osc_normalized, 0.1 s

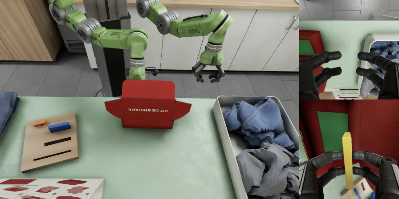R 536 -7 939, 45 -18 -88, 82 -31 48, 9, tips 19 -14 130, 18 11 130, -18 12 130, -18 -13 131. L 575 311 989, 22 -8 -97, 35 94 0, 30, tips 18 23 131, 18 -23 130, -18 -23 130, -18 23 131. Base. Camera 1046 -144 1590, -58 23 -78, 33 94 3

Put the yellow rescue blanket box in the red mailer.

[0.008, 0.021, -0.002, -0.008, -0.008, 0.005, 1.00, 0.000, 0.000, 0.000, 0.000, 0.000, 0.000, 0.000, 0.000, 0.000, 0.000, 0.000, 0.000, 0.000, 0.003, -0.001, -0.003, -0.001, 0.000, 0.53, 0.000, 0.000, 0.000, 0.000, 0.000, 0.000, 0.000, 0.000, 0.000, 0.000, 0.000, 0.000, 0.000, 0.000, 0.000]
